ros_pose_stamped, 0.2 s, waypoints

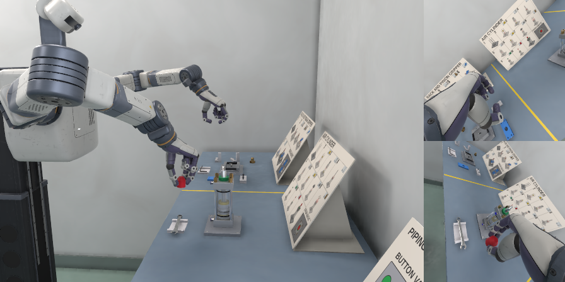R 445 -93 183, -1 0 -100, 67 74 0, 18, tips 15 30 124, 24 62 126, 6 63 126, -10 42 56, -22 42 51. L 501 371 271, 0 -1 -100, -98 17 0, 14, tips 18 -26 107, 18 -68 108, 6 -43 74, -10 -41 66, -21 -39 60. Base. Camera 644 -1139 517, -10 97 -20, 99 10 -1
right_pose: {position: {x: 0.4446, y: -0.0935, z: 0.1830}, orientation: {x: -0.359, y: -0.933, z: 0.001, w: 0.003}}
right_gripper: {position: 0.0178}
right_thumb: {thumb_x: 0.0147, thumb_y: 0.0295, thumb_z: 0.1243}
right_index: {index_x: 0.0243, index_y: 0.0617, index_z: 0.1257}
right_middle: {middle_x: 0.0063, middle_y: 0.0629, middle_z: 0.1257}
right_ring: {ring_x: -0.0101, ring_y: 0.0423, ring_z: 0.0560}
right_little: {little_x: -0.0220, little_y: 0.0418, little_z: 0.0505}
left_pose: {position: {x: 0.5012, y: 0.3707, z: 0.2707}, orientation: {x: 0.643, y: -0.766, z: 0.002, w: 0.002}}
left_gripper: {position: 0.0142}
left_thumb: {thumb_x: 0.0176, thumb_y: -0.0264, thumb_z: 0.1066}
left_index: {index_x: 0.0176, index_y: -0.0676, index_z: 0.1079}
left_middle: {middle_x: 0.0060, middle_y: -0.0435, middle_z: 0.0742}
left_ring: {ring_x: -0.0097, ring_y: -0.0406, ring_z: 0.0659}
left_little: {little_x: -0.0214, little_y: -0.0392, little_z: 0.0597}
base: {forward: 0.0000, left: 0.0000, turn_left: 0.000}

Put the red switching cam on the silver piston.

right_pose: {position: {x: 0.4791, y: -0.0658, z: 0.2000}, orientation: {x: -0.200, y: -0.980, z: 0.003, w: 0.005}}
right_gripper: {position: 0.0034}
right_thumb: {thumb_x: 0.0161, thumb_y: 0.0441, thumb_z: 0.1200}
right_index: {index_x: 0.0226, index_y: 0.0545, index_z: 0.1231}
right_middle: {middle_x: 0.0056, middle_y: 0.0570, middle_z: 0.1230}
right_ring: {ring_x: -0.0106, ring_y: 0.0418, ring_z: 0.0567}
right_little: {little_x: -0.0215, little_y: 0.0414, little_z: 0.0506}
left_pose: {position: {x: 0.5010, y: 0.3704, z: 0.2710}, orientation: {x: 0.643, y: -0.766, z: 0.002, w: 0.002}}
left_gripper: {position: 0.0143}
left_index: {index_x: 0.0178, index_y: -0.0679, index_z: 0.1079}
left_middle: {middle_x: 0.0058, middle_y: -0.0438, middle_z: 0.0734}
left_little: {little_x: -0.0209, little_y: -0.0390, little_z: 0.0582}
